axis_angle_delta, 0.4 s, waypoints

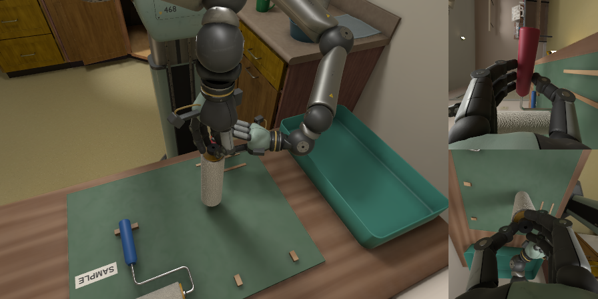R 573 -82 242, -2 -3 -100, -97 -25 3, 21, tips 0 -16 144, 23 11 144, 0 22 147, -23 11 144. L 442 -20 125, -45 -89 -5, 3 4 -100, 21, tips 0 22 144, 23 -17 146, 0 -17 146, -23 -17 146. Base. Camera 949 -224 677, -62 27 -74, 37 93 3

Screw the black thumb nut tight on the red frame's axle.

right position: -0.2 -0.1 -0.2; rotation: 0.01 -0.01 -1.00 42.0; gripper: 0.6; thumb: 0.0 1.1 -0.4; index: 0.0 0.0 0.0; middle: 0.0 -1.5 -0.4; ring: 0.0 0.0 0.0
left position: 0.1 0.0 0.1; rotation: 0.24 0.97 -0.03 0.2; gripper: 0.6; thumb: 0.0 -3.1 -1.5; index: 0.0 1.8 -0.8; middle: 0.0 1.8 -0.7; ring: 0.0 1.8 -0.7
base: 0.0 0.0 0.0
